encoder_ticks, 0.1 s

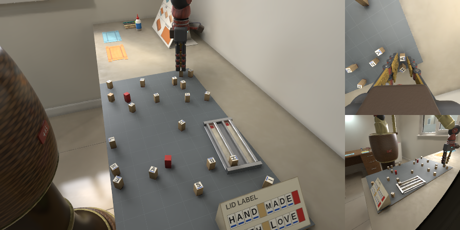R joints -36 67 18 49 0 45 -126, 648 453 68, 0 0 -100, 29 96 0, 28. Torso joints 416. Camera 443 -407 522, 14 75 -65, 98 -20 -2
1635,2816,2250,2606,2043,2564,609,28,416

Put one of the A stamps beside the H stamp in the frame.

1634,2828,2248,2598,2043,2562,609,14,416
